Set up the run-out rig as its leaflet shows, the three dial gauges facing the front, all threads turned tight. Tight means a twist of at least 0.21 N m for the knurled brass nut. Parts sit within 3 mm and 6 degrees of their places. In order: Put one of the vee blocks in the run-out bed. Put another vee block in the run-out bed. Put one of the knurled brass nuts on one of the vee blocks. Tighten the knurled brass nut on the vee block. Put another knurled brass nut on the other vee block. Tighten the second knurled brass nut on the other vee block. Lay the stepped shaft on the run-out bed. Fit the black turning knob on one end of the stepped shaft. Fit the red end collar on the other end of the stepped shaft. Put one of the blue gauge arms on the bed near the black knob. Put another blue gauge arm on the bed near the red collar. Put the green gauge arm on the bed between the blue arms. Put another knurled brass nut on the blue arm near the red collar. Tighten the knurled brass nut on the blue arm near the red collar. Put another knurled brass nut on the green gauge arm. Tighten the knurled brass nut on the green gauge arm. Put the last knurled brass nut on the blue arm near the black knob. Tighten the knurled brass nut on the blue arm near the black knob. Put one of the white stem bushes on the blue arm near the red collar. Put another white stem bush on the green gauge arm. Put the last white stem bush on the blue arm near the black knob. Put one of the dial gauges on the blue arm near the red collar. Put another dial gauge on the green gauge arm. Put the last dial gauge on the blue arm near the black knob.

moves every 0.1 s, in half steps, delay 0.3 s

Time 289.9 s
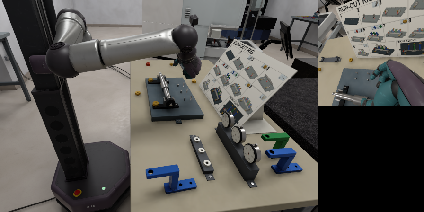C533 R526564430464556575590543511031t515515624i515578625m506543574r490540566l479539559e433544378

R439478626499500490500
R439478626499498490500
R439478626499498490500
R440480627499498490500
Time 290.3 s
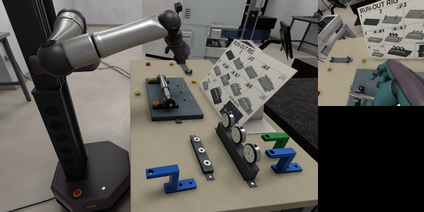C533 R517559451468559574592537511031t515515624i515578625m506543574r490540566l479539559e428542377

R441486628499500493500
R446492630499500493500
R448498633500500492500
R451502633499498490500
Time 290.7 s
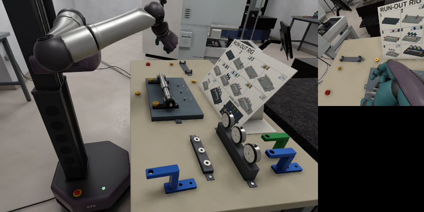C533 R505554474471562573594531511031t515515624i515578625m506543574r490540566l479539559e430536376

R453504634499498490500
R453506634497500492500
R451506636499500490500e597430561
R453510634499500490500e607442574
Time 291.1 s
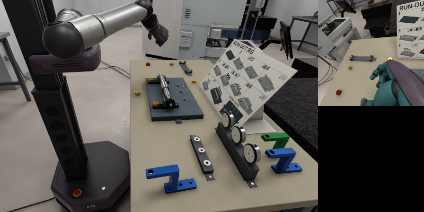C533 R496554496474564572596526511031t515515624i515578625m506543574r490540566l479539559e441526380

R454516633499498490500e617462592
R464538626499500490500e620486604
R474564616499500487500e617524607
R488590602497500486500e606558604
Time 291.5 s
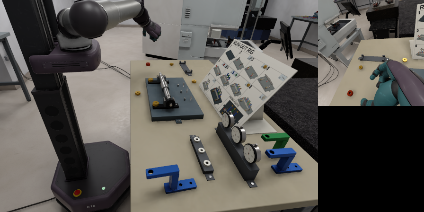C533 R488555519477567571597521512031t515515624i515578625m506543574r490540566l479539559e460515393

R497604590499500484500e590584599
R502614582496500484500e574598601
R502618579496500484500
R504620578496500484500
